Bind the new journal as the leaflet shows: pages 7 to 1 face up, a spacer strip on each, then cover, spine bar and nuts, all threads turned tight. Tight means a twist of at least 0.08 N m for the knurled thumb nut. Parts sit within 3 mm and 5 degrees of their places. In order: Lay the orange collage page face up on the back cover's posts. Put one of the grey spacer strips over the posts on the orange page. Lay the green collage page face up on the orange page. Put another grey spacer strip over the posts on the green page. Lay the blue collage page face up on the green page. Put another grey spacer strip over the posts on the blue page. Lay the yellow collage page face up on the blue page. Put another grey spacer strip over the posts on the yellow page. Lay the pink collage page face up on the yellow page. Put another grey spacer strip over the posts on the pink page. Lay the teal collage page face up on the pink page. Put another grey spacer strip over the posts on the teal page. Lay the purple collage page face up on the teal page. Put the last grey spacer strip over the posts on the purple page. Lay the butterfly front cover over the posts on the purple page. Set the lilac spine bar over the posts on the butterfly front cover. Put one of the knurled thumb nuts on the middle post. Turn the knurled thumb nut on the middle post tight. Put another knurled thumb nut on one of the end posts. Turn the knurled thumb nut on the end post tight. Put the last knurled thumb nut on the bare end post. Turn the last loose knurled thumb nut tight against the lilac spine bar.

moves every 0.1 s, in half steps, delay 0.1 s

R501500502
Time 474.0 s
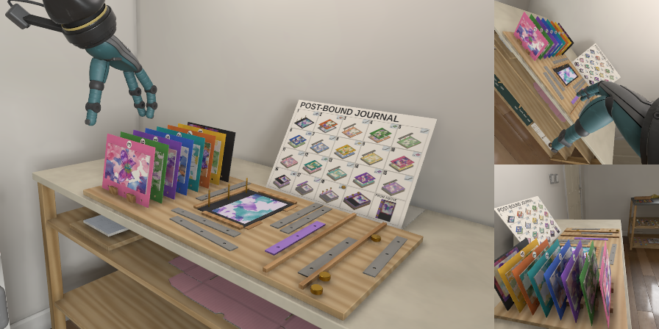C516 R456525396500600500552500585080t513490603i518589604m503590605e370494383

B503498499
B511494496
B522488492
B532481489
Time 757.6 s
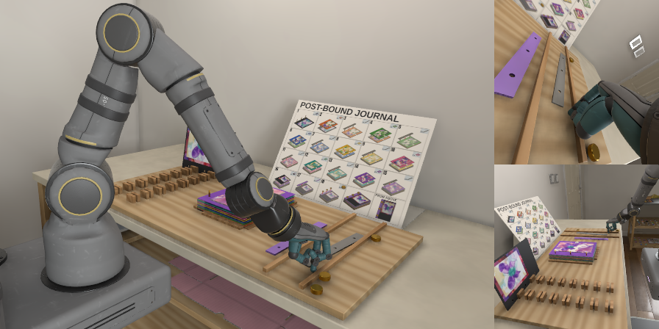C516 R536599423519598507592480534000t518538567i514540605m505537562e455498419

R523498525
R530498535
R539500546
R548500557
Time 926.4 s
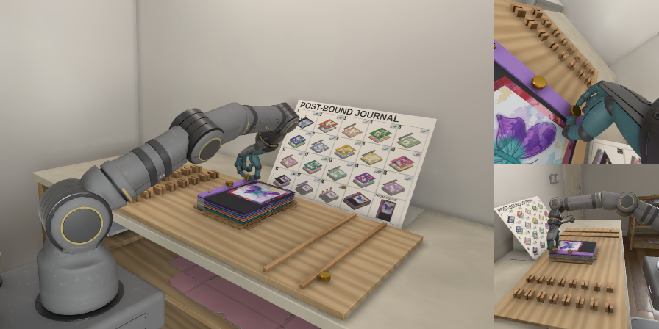C516 R505590527500600500430500571014t515521591i514558592m506537562e477543449

R502500499500508500500i501495500
R500498500500518500500i500496500
R500498500500548500500t500499499i500499499
R502498499500582500500t500505497i501492496m500500499
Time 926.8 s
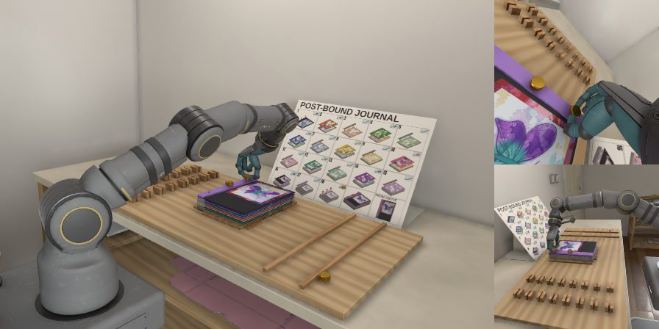C516 R505590527500600500434500576009t514524591i514554592m506537562e477542448

R501500497500614500500t501514493i503486492m500500497
R501500494500632500500t503520490i504482489
R501500494500636500500t503518491m500500497
R500500493500632500500t503519490i503483490m500500497
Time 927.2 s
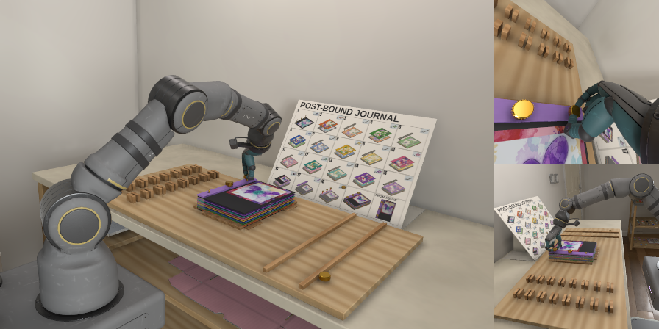C516 R505590527500600499480501598008t514524590i515553591m506537560e470527440

R500500493502624499500t502517491i503483491
R498500494502618499500t502517492m500500497
R500500496502614499500t502516492i503484492
R498500497500614500500t502515493m500500498
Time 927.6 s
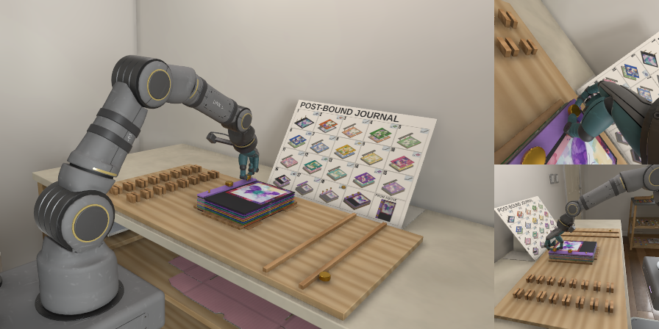C516 R505590527499600499555501583007t515525590i516553591m506537556e453517441

R500500496500622500500t501514493i503485493m500500498
R501500497499632498500t500513493i503486493m500500498
R499500498498640497500
R497498499497644495500t500512494i502487494m500501499
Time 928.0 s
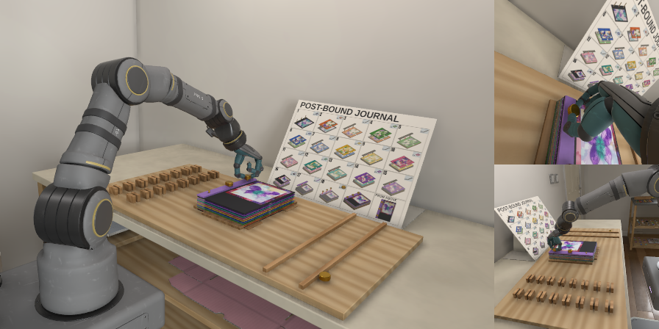C516 R505590526497600500595503530007t515525590i515552591m506537554e441520451

R498498501498642497500i502488494
R498498501498634497500t500512495i502489495
R497500499499600498500t501511495i502490495
R499500498497558499500t502510495
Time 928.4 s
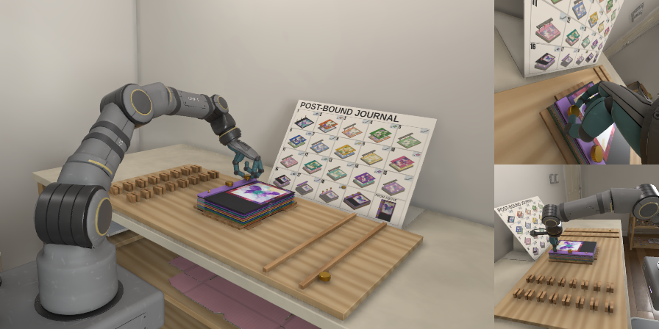C516 R505590526499600501593501463008t514524591i515552592m506538553e439534466

Rt502509496i502491495
hold
Rt501508497i501492496
hold
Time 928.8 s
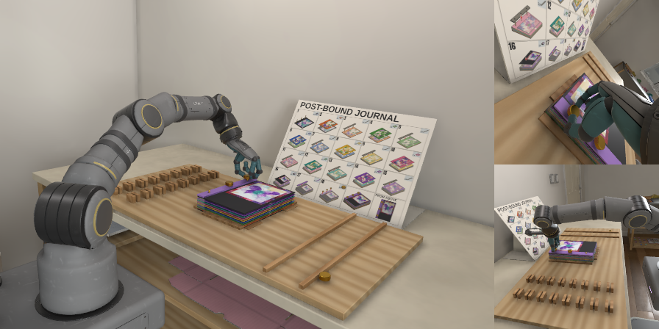C516 R504590526500600500581501441008t514524590i515552592m506538553e444543470

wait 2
R502500499500500500500
Rt501505497i501495497
R502500499500498500500t501503499i501497499
R502500499500492500500t500501500i500499500
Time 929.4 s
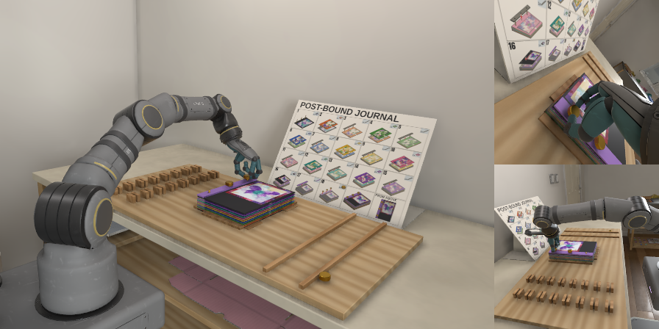C516 R504590526500600500581500441008t514524591i515552592m506538553e444543470

R502500499500474500500t500499500i500501500
R502500499500444500500t499498500
R502500499500410500500t499498500i500502500
R503500498500382500500t499497500i499502500
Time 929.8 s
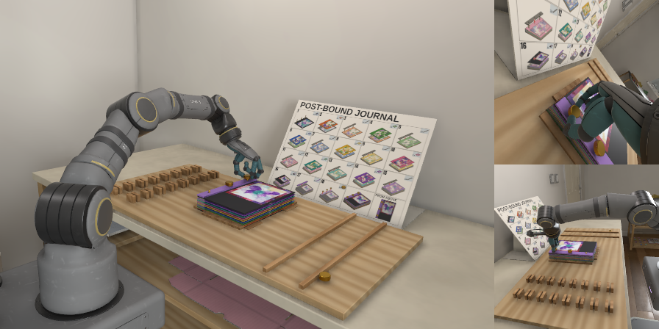C516 R505590526500600500587500451011t515522591i515554592m506538553e441539469

R501500497500364500500t499497500i499503500
R499500498500358500500
R498500501503360501500i500502500m500499502
R498498501503368501500t501502500m500499505
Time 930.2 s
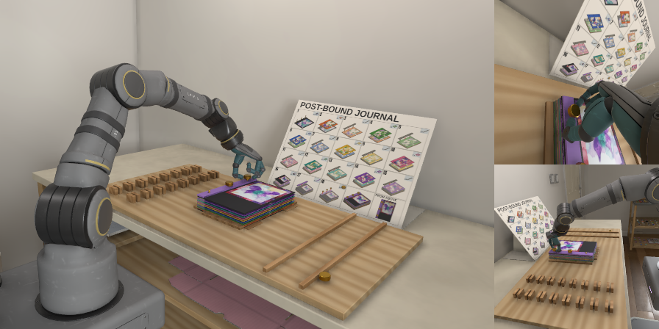C516 R505591526499600499596502527016t513519591i514557592m506538553e438523456

R501494502504376500500t501502499
R503492501503382498500m500500505
R504492502503384498500m500500505
R504492502504380500500
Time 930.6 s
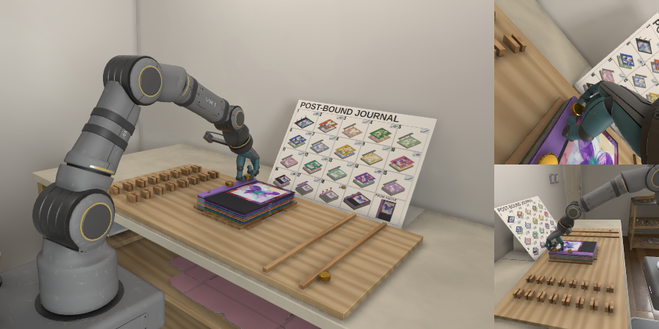C516 R505591526499600498557502582014t514521590i514558592m506537559e449517444

R503492505506374501500
R503490505507364503500
R502492503505360504500
R504492502505362504500
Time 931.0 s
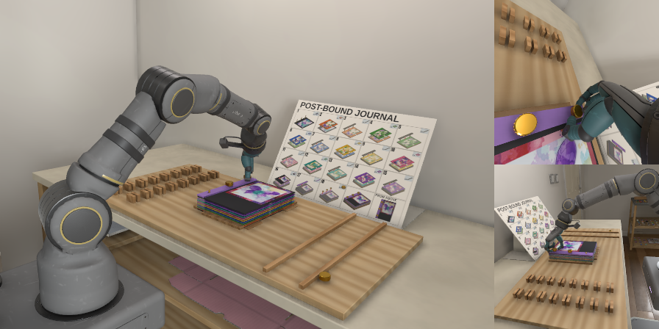C516 R504591527501600498491502600014t514521590i514558592m506537562e465523439

R503496498505374504500
R504498495502412503500
R503502493501450502500
hold
